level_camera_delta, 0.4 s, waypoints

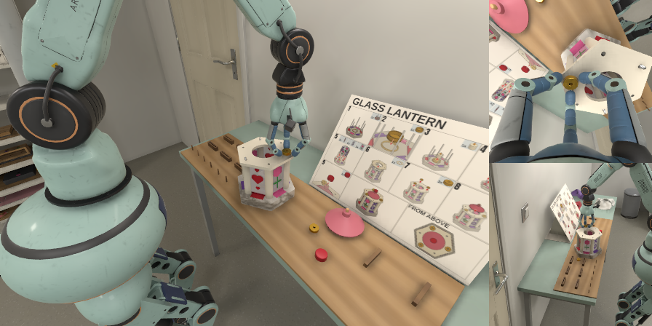R 90 338 529, 0 100 0, -80 0 60, 30, tips 0 -23 147, 20 12 146, -20 11 147. Base. Camera 513, -4 58 81, 100 7 0

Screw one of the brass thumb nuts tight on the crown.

R500500500500427499476t500510500i493496501m508496500
